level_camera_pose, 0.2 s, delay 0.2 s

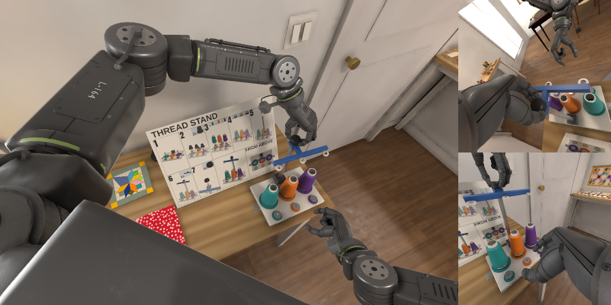R 230 581 169, -51 76 41, 62 0 78, 24, tips 12 13 104, 12 64 105, 5 36 63, -8 34 55, -18 33 50. L 186 469 363, -2 100 2, -87 -3 50, 23, tips 13 -22 105, 20 -58 106, 5 -58 105, -8 -34 48, -18 -34 43. Base. Head 23 56. Camera 739, 0 83 56, 100 0 0
R558645292449576541562500578024t500500500i500500500m500500500r500500500l500500500 L547617341498600502413497550023t500500500i500500500m500500500r500500500l500500500 B500500500 E500500

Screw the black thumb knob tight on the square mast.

R558645292449576541562500578025 L547617340499600500438500578027t500503500i500497500m500497501r500500501
